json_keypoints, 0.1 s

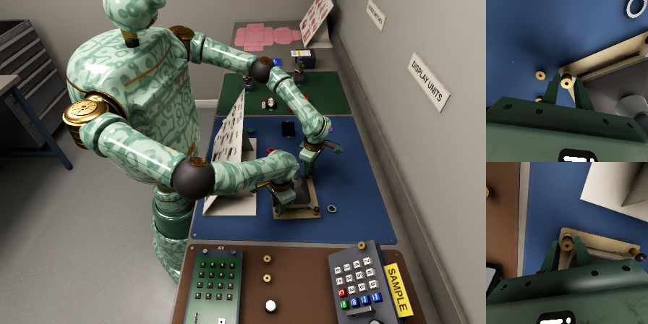R 498 -94 59, 0 0 -100, -72 70 0, 28. L 570 107 59, 0 0 -100, -31 -95 0, 28. Base. Camera 597 -643 848, -25 65 -71, 95 31 -5
{"right": {"points": [498.4, -93.8, 178.8, 515.6, -111.0, 58.9, 481.2, -77.4, 58.8]}, "left": {"points": [570.1, 106.5, 178.9, 562.5, 83.9, 58.9, 577.7, 129.6, 59.0]}, "base": [0.0, 0.0, 0.000]}

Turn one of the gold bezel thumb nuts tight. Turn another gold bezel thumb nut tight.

{"right": {"points": [497.9, -94.2, 179.3, 519.7, -104.9, 59.3, 476.2, -84.3, 59.2]}, "left": {"points": [570.4, 107.4, 178.4, 572.0, 83.7, 58.3, 568.5, 131.7, 58.4]}}
